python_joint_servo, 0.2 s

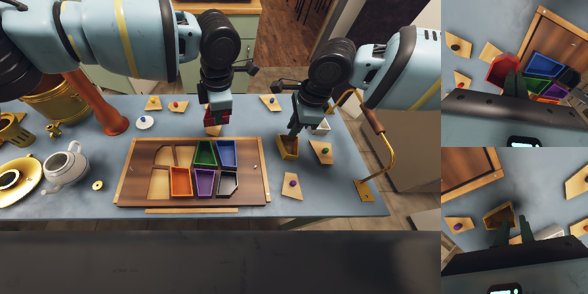R joints 127 44 -102 104 90 -80 -24, 518 -214 801, 0 0 -100, 99 -11 0, 22. L joints 132 11 -103 87 99 -80 -6, 524 7 842, 1 0 -100, -98 -18 -1, 2. Torso joints 318. Base. Head 0 58. Camera 210 0 1203, 52 0 -85, 0 -100 0
right.servo_j([2.210, 0.763, -1.781, 1.811, 1.578, -1.396, -0.420])
right.gripper.move(0.022)
left.servo_j([2.309, 0.200, -1.789, 1.518, 1.731, -1.395, -0.103])
left.gripper.move(0.002)
torso.move(0.318)
base.move(0.000, 0.000, 0.000)
head.move(-0.001, 1.020)

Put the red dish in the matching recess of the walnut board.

right.servo_j([2.207, 0.762, -1.782, 1.811, 1.577, -1.396, -0.419])
left.servo_j([2.330, 0.280, -1.813, 1.626, 1.730, -1.378, 0.294])
left.gripper.move(0.000)
torso.move(0.319)
head.move(-0.002, 1.020)
